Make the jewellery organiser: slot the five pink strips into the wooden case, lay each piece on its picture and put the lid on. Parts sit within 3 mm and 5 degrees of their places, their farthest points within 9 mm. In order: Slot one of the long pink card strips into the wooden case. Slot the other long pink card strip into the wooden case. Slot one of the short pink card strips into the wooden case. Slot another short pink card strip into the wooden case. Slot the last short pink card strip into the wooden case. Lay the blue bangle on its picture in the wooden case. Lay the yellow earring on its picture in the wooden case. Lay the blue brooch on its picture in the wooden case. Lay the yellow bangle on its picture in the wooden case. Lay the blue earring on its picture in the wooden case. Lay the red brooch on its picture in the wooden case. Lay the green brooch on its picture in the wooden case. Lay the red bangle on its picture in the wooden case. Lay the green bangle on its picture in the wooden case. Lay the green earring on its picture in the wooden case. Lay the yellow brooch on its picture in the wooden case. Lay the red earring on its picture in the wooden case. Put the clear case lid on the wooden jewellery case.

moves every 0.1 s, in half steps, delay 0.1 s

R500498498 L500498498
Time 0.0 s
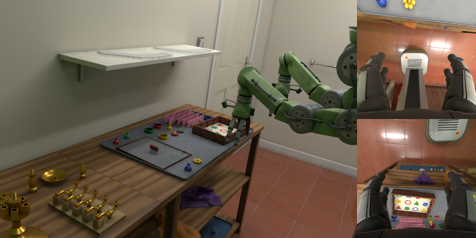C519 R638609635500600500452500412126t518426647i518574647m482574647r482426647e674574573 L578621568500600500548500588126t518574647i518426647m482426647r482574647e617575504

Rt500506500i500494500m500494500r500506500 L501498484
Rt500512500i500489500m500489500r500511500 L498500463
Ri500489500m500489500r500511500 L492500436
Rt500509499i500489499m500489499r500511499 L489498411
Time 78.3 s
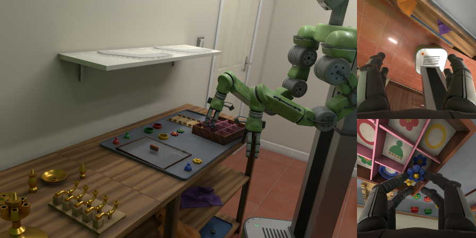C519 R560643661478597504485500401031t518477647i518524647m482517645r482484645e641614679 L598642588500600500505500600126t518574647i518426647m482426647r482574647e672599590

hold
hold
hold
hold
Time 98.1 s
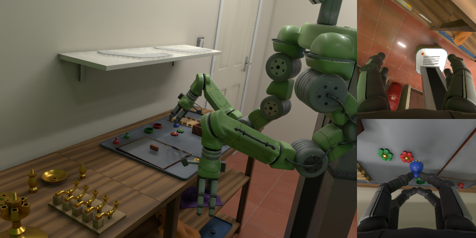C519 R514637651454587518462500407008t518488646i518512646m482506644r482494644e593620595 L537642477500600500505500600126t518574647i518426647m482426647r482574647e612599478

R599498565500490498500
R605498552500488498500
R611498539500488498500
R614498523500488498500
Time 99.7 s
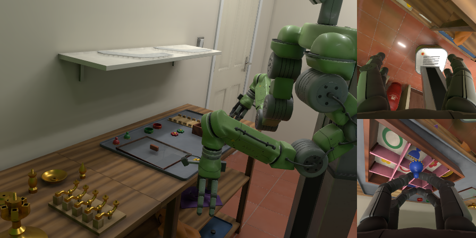C519 R594637674454589503493500400008t518488646i518512646m482506644r482494644e616611602 L537642477500600500505500600126t518574647i518426647m482426647r482574647e612599478

hold
hold
hold
hold
R500500498
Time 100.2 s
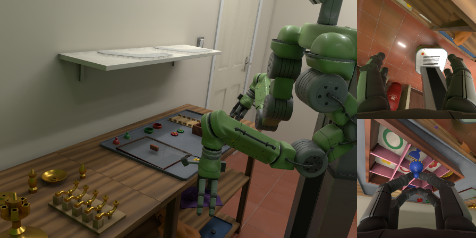C519 R594637674455589503493500400008t518488646i518512646m482506644r482494644e616611602 L537642477500600500505500600126t518574647i518426647m482426647r482574647e612599478

R499500496
hold
hold
hold
R502522500
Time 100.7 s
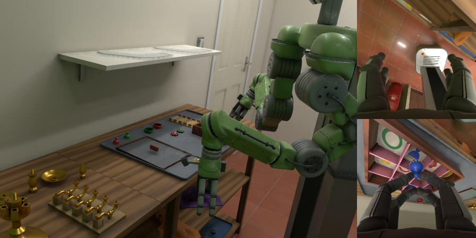C519 R593637674455589503493500400008t518488646i518512646m482506644r482494644e615612601 L537642477500600500505500600126t518574647i518426647m482426647r482574647e612599478

R502544500
R500554500
R500546500500500502500t500507497i500491497m500495498r500505498
R502530500t500502499i500497499m500498499r500502499
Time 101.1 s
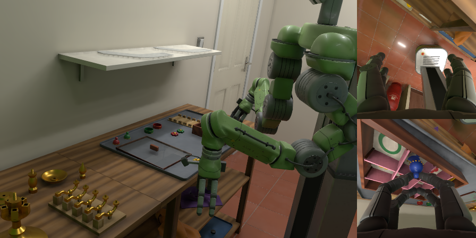C519 R593644674455589503493500400008t518488646i518512646m482506644r482494644e615615600 L537642477500600500505500600126t518574647i518426647m482426647r482574647e612599478

R502516498t500499500i500501500m500501500r500499500
Ri500501500r500499500
R500502498t500498500i500502500m500502500r500498500
Rt500498500i500502500m500503500r500498500
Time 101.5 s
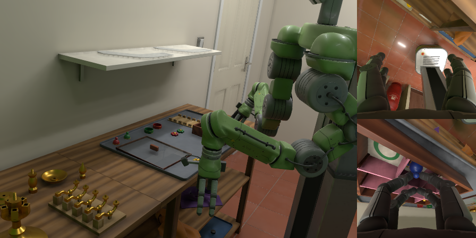C519 R593649674454589503493500400011t518487647i518514647m482508644r482493644e615617600 L537642477500600500505500600126t518574647i518426647m482426647r482574647e612599478

Rt500497500i500503499m500503500r500497500
Ri500502500m500505501r500495501
Rm500505502r500494502
R500496498t500499500m500505502r500494502
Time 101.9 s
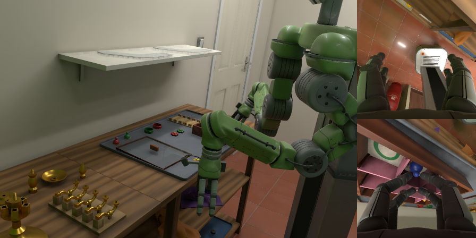C519 R593649674454589503493500400016t518484647i518516646m482511644r482490644e615617600 L537642477500600500505500600126t518574647i518426647m482426647r482574647e612599478

R500480498
R496466497t500498500i500502500m500504501r500496501
R479466492500492498500t500492500i500508500m500509500r500491500
R454476486501484496500t500488500i500512500m500513500r500487500
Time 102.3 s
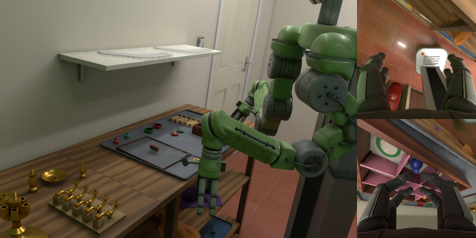C519 R593645674454589503493500400018t518483647i518517647m482515646r482484646e615616600 L537642477500600500505500600126t518574647i518426647m482426647r482574647e612599478

R426488480501474494500
R407494474499468492500
R399498473501466492500
R397498473501466492500m500502500
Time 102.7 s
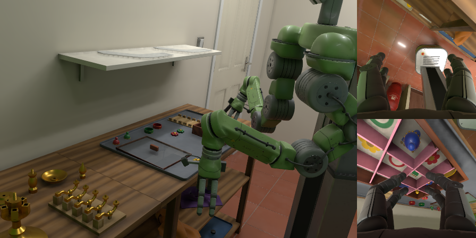C519 R580643671458591496509500400040t518471647i518528647m482527646r482472646e611614601 L537642477500600500505500600126t518574647i518426647m482426647r482574647e612599478

R397500473501464492500m500501500
R395498472503464492500
R397498471503466492500
R397498471503466492500
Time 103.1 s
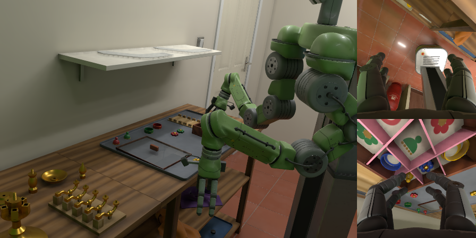C519 R559643665467593488533500406042t518471647i518529647m482529646r482471646e603611605 L537642477500600500505500600126t518574647i518426647m482426647r482574647e612599478

R397498473505464495500
R397498473505464495500
R397498471505466495500
R399498471507466495500
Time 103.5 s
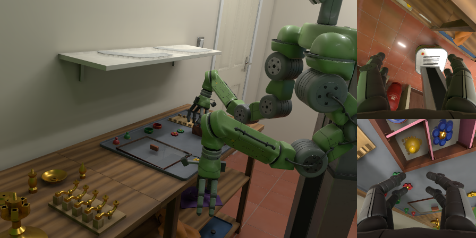C519 R537643659476595483556499417042t518471647i518529647m482529646r482471646e592608609 L537642477500600500505500600126t518574647i518426647m482426647r482574647e612599478

R405496474507468497500
R415496476507470497500
R436498481505478497500
R458498487504486499500
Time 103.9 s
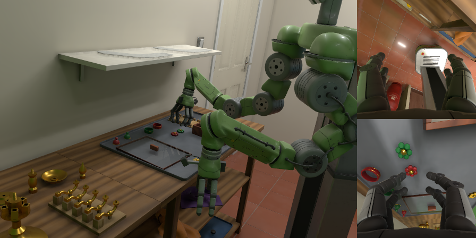C519 R517643654484597482574500432042t518471647i518529647m482529646r482471646e579603612 L537642477500600500505500600126t518574647i518426647m482426647r482574647e612599478

R481498493502494500500
hold
hold
hold
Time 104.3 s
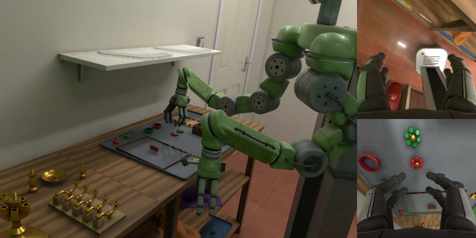C519 R512643652486597482578500437042t518471647i518529647m482529646r482471646e575601612 L537642477500600500505500600126t518574647i518426647m482426647r482574647e612599478

hold
hold
R502518498500498500500
R503538496
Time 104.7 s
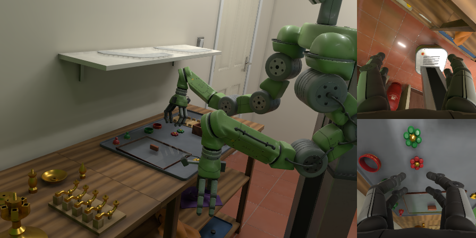C519 R512643652486597482578500437042t518471647i518529647m482529646r482471646e575601612 L537642477500600500505500600126t518574647i518426647m482426647r482574647e612599478

R503548496500496502500
R503546496
R503542496502496500500
R503534496t500503500i500497500m500498500r500502500
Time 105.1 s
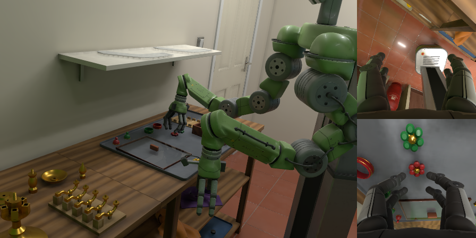C519 R512653652486597482579500439042t518471647i518529647m482529646r482471646e576605612 L537642477500600500505500600126t518574647i518426647m482426647r482574647e612599478

R502522498t500505500i500495500m500495500r500505500
R502510498t500505500i500495500
R502504498t500505500i500495500m500495500r500504500
R502504498t500505500i500495500m500496500r500504500
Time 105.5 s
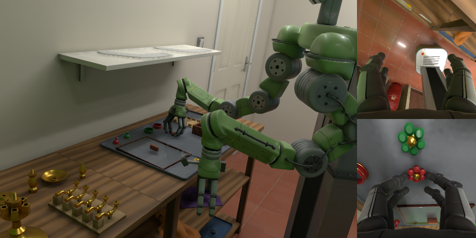C519 R512657652487597482580500440034t518476647i518525647m482525646r482475646e576606611 L537642477500600500505500600126t518574647i518426647m482426647r482574647e612599478

Rt500501500i500499500m500499500r500501500
Rt500504499i500494499m500496499r500504499
Rm500496499r500504499
Rt500505499i500492499m500495499r500505499
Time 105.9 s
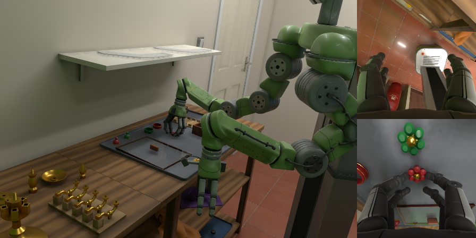C519 R512657652487598482580500440032t518477647i518525647m482521646r482479646e576606611 L537642477500600500505500600126t518574647i518426647m482426647r482574647e612599478

Ri500492498
R500502498
R500496498
R502476498
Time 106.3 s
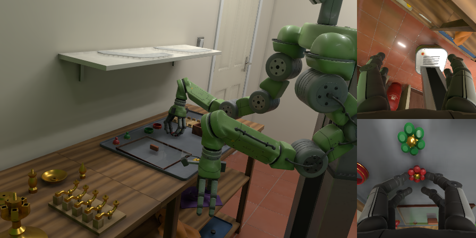C519 R512657652487598483580500440031t518478647i518525646m482518645r482482645e576606611 L537642477500600500505500600126t518574647i518426647m482426647r482574647e612599478

R504452499
R520430501500506502500i500493499
R540424503500516502500
R564446507500528500500
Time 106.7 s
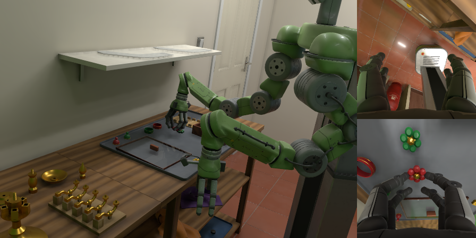C519 R514648652485597483578501438031t518478647i518524647m482517645r482482645e577604611 L537642477500600500505500600126t518574647i518426647m482426647r482574647e612599478

R582476508498534500500
R592498509498538498500
R593500512498540498500
R593500512498540498500t500505498i500492498m500499500r500501500
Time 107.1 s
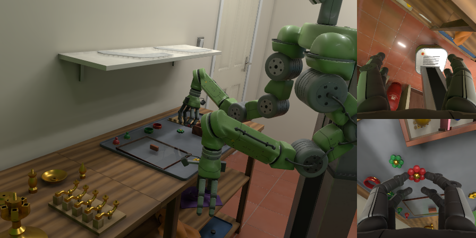C519 R530643654481597487561501421031t518478647i518524647m482517645r482482645e587607608 L537642477500600500505500600126t518574647i518426647m482426647r482574647e612599478

R593500512500540500500e554508468 Le500502500
R593500512500540500500e552506466 Le500504500
R594500510498540500500
R594502510498540498500
